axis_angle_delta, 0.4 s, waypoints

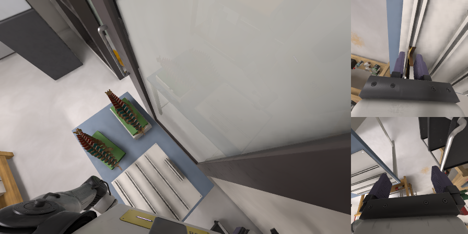R -23 -370 244, -30 7 -95, -62 -77 14, 94. L -151 110 48, -16 11 -98, 82 -54 -19, 24. Camera 215 13 980, 36 9 -93, 24 -97 0

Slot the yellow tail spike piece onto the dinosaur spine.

right position: 0.0 0.0 0.0
left position: -0.1 0.1 -0.5; rotation: -0.84 0.52 0.17 0.1; gripper: 0.0
